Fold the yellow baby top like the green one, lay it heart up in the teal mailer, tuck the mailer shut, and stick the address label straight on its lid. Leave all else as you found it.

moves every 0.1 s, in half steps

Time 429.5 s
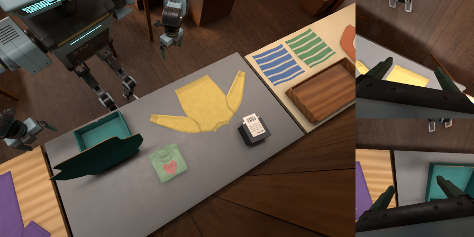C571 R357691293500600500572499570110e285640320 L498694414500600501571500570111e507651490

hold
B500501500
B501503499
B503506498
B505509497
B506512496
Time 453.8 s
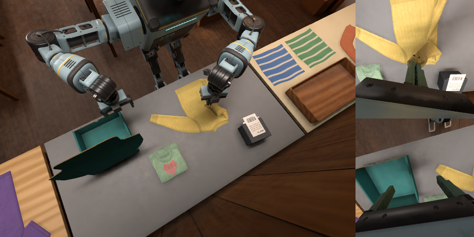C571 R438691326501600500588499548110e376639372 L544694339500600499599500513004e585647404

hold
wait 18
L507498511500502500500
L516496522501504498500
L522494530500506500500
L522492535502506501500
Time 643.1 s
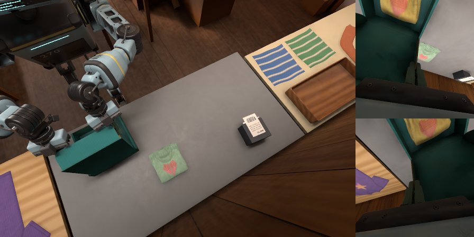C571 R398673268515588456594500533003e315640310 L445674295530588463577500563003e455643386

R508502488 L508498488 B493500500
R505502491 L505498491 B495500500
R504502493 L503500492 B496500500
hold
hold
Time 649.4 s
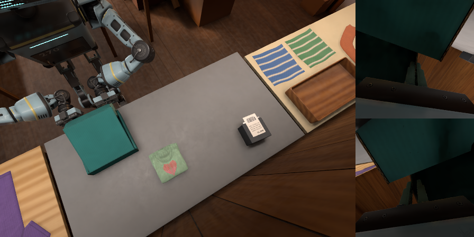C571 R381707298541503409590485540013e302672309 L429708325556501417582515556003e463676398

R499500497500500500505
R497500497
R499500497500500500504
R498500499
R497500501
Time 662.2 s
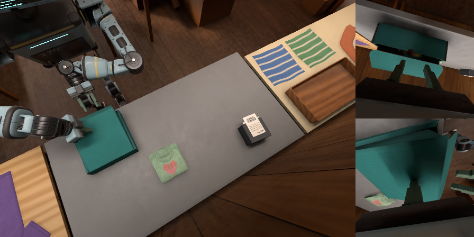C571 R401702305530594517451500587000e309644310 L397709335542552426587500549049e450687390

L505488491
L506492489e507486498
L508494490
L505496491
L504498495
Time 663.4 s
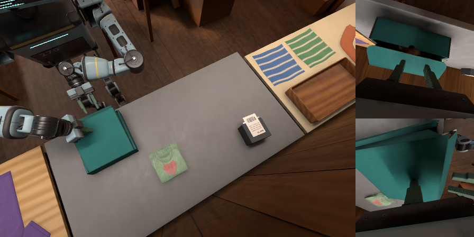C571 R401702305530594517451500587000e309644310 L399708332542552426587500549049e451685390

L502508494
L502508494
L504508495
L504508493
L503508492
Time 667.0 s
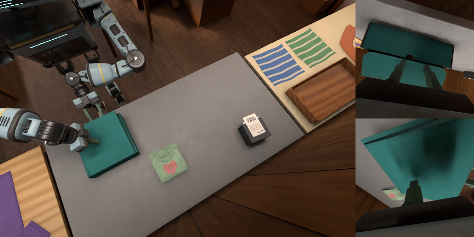C571 R412702290538593500457518589000e316645312 L403716324542552426587500549049e453686392

R528518459485504493500
R528522461485504493500
R526518460487506494500
R525518462489506496500
R524518466489504496500
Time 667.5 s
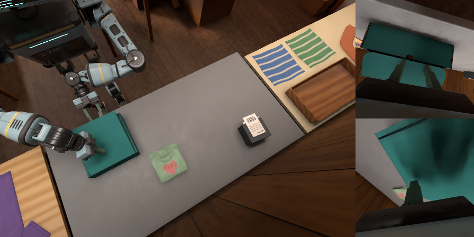C571 R419707279542590487463530588000e323649314 L403716324542552426587500549049e453686392

R523520470489502496500
R520520471491504497500
R519518475492504497500
R515516480492502497500
R514512484
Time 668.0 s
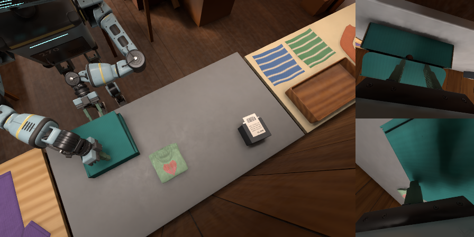C571 R424712273544587479465538586000e330654316 L403716324542552426587500549049e453686392

R508508490496502499500
Re504494501
hold
hold
hold
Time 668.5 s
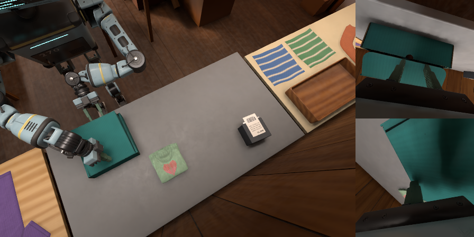C571 R424712272544587478466539586000e331654317 L403716324542552426587500549049e453687392

hold
R500502500
R500504500
R500506500
R500506500
R500506500
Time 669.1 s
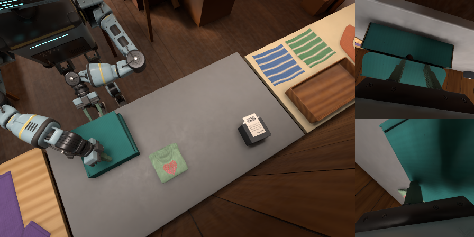C571 R424713272544587478466539586000e331655317 L403716325542552426587500549049e453687392

R500506500
R500506500
hold
hold
R500506500
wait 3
L501500498504502501500
L501500498509502505500
L503500497511500506500
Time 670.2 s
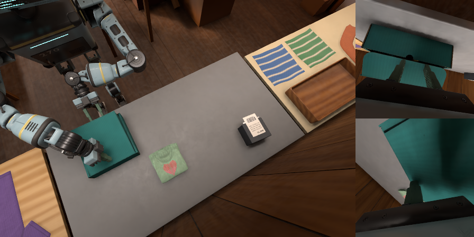C571 R424713272544587478466539586000e331655317 L403716324540556428587500549049e453686392

L504500495511500506500
L502500494513500506500
L504500495515500507500
L504500495515500507500
L504500495514500509500
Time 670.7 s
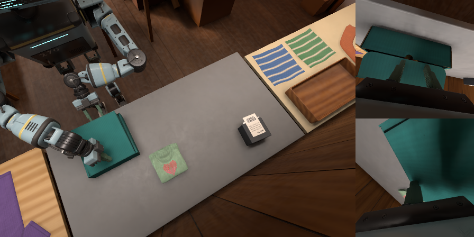C571 R424713272544587478466539586000e331655317 L404716324536567435587500549049e454685392

L502500494516500509500
L504500495516500508500e501486496
L504498495516500508500
L504498495516500509500
R500508500 L503500492514500509500
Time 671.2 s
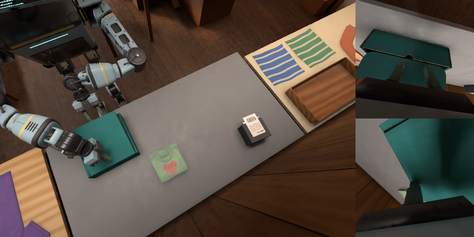C571 R424713272544587478466539586000e331655317 L404715323530579446588500548049e454683392

L503500492515500507500
L504500495513500506500
L503500497513500506500
L503500497511500506500
L502500494507498504500
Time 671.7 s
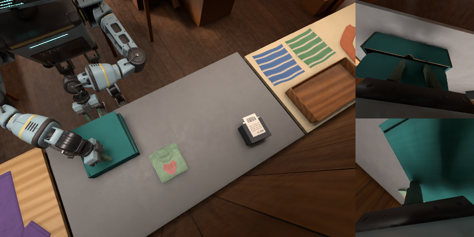C571 R424713272544587478466539586000e331655317 L405715322524586455588500548049e453682391

L504500495504498501500
L503500497502500501500
L503500499
hold
hold
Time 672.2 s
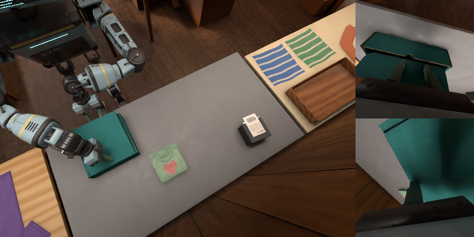C571 R424713272544587478466539586000e331655317 L405715322524587457588500548049e453682390

L501504498
L501506498
L501508498
L502508501502498501500
L502508501
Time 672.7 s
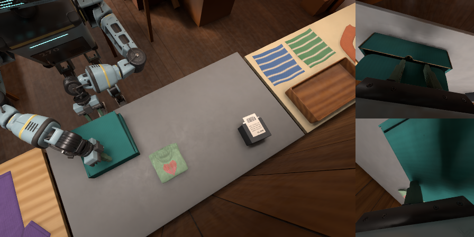C571 R424713272544587478466539586000e331655317 L405716322524587458587500549049e453683391

L500508500
L500510500502500501500
L500508500
L500508500
L500506500
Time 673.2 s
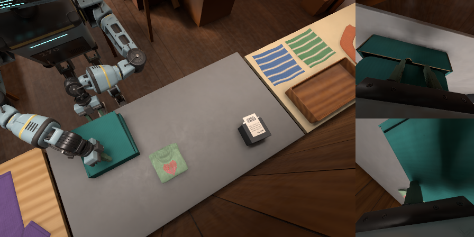C571 R424713272544587478466539586000e331655317 L405719322523588458587500549049e453684391

hold
hold
R500508500 L501502498502498501500
R500512500
R500514500 L501500498500500500500
hold
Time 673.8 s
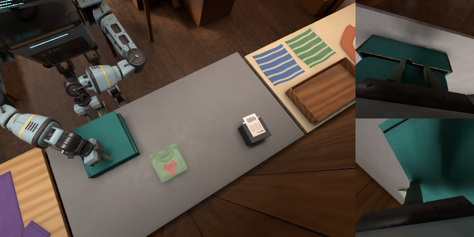C571 R424713272544587478466539586000e331655317 L405719322523588459587500549049e453684391

R500514500
R500516500
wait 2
R500516500
hold
R500518500
hold
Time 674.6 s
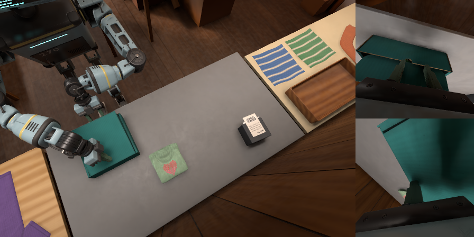C571 R424714272544587478467539586000e331655317 L405719322523588459587500549049e453684391

hold
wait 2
R501516498
R501518498
hold
R501520498
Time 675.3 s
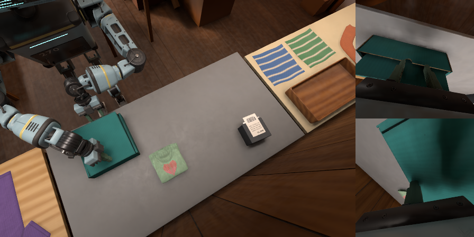C571 R424714272544587478466539586000e331656317 L405719323523588459587500549049e453684391

hold
hold
R500518500
hold
R500520500
hold
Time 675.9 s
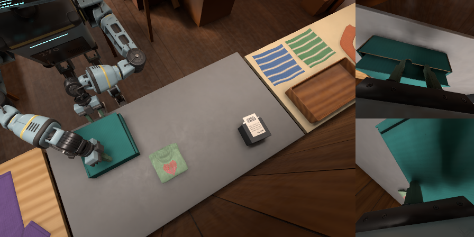C571 R424715272545587477467540586000e331656317 L404719323523588459587500549049e453684391

hold
hold
R500520500
hold
hold
L500500500
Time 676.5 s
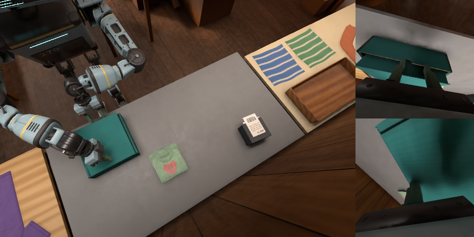C571 R424715272545587477467540586000e331656317 L404719323523588459587500549049e453684391

L498498506
L495496509501498503500
R500516500 L495496509
R498502499 L496494507504500501500
R498486499 L496490505504500501500
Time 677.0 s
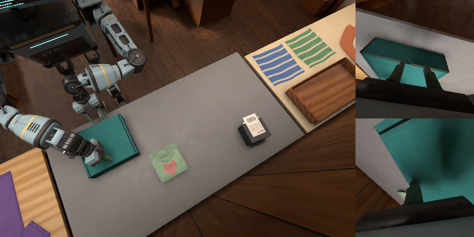C571 R424715272544587478466539586000e331656317 L403717325522589461587500549049e453684391

R496476501 L497488501503500503500
R493470502503502499500 L497486501505500504500
R489472503504506499500 L498482499508500503500e499482491
R485474501507512498500 L497480497508500503500e497480491
R479476499509514499500 L497480497507500504500e499478491
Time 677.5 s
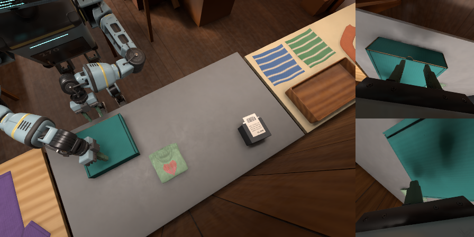C571 R421708272544587478472536589000e328652315 L402712325520592466587500549049e452681389

R474476502509516499500 L497480497507500504500e501476492
R469476504511516499500 L497480497507500504500e499474491
R463474503511518499500 L497482497507500504503e499472491
R458476501511518499500 L496484494507500504500e497472491
R453480503511518499500 L499486491509500505500e495474490
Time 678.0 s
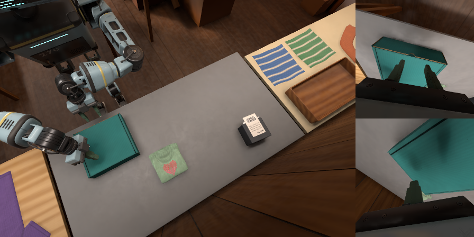C571 R411702273541589480487528595000e319646312 L402707324516595472587501549052e452674387

R449478502511520499500 L500486487509500505500
R446482503511520499500 L501488484509500505500
R444482503511520499500e449474494 L502488482509500505500
R444486503513520498500 L504488480509500505504
R446488505513520498500 L504492480509500503500
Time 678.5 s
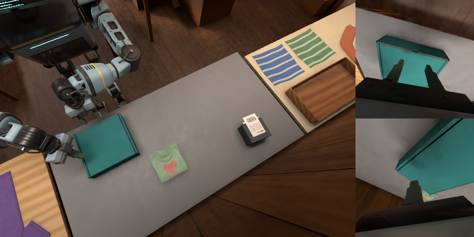C571 R397697274539590482506517598000e305640310 L402704319511597480587501549056e449671384

R448488506513520500500 L504492480508500503500
R450492504512522502500 L503496484507500504500
R456494504509522503500 L504498489505500504500
R458498507509520505500 L503504491506500502500
R458498507509520505500e473482504 L503508492504500501500
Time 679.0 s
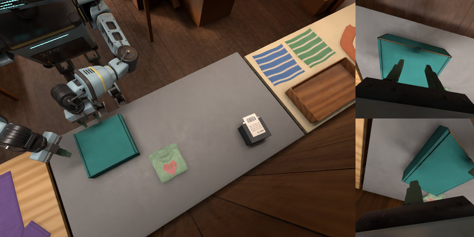C571 R384695276534593483525509596000e294637310 L403704316508599486587500549056e446669382

R456498504509520505500 L503512492
R458496505509520505500 L502514494502500501500
R460498508510520508500 L501516496504500501500
R462498506508520507500 L499512496
R465500505509520505500 L501508498
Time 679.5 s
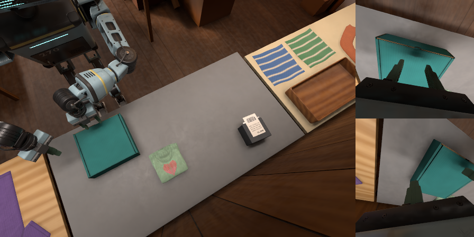C571 R373695277526595485543503590000e288633311 L403707314507599488587500549056e445670381

R465498505507518504500
R466498508507518504500
R468498508506516506500
R470500507506516506500
R473500506507516504500
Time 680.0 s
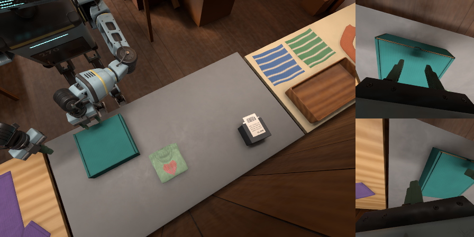C571 R365694279519597487557500582000e283632312 L403707314507599488587500549056e445670381

R473500504507514504500e488492504
R477500505505512504500e490490505
R479500506505512504500
R484500505505510504500
R491500503
